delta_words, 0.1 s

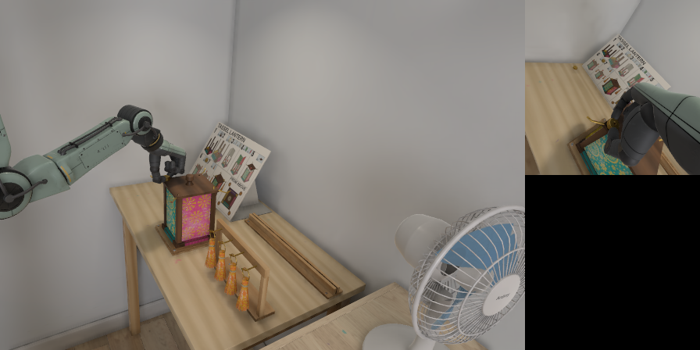R -260 471 999, 2 100 4, 50 -5 87, 6, tips 19 38 128, 26 74 130, 8 53 77, -13 50 70. Base. Camera 660, 4 39 92, 99 -10 0

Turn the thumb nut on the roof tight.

R near 1 cw 9 close 6t506514493i501486493m500501499r500501498 B500500500
